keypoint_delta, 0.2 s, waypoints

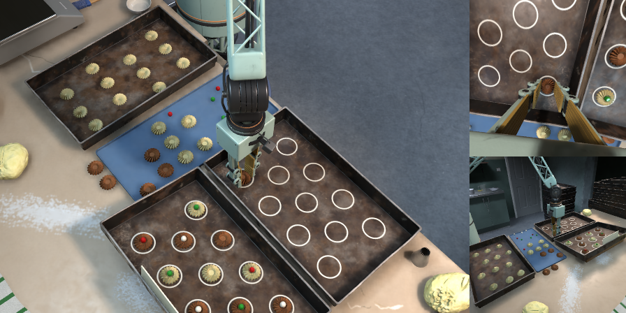R 34 1214 729, 0 100 0, -74 0 -67, 37. Base. Camera 2111, 1 84 54, 100 -1 0

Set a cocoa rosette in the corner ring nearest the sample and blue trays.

R500500500511500510489500490 B500500500
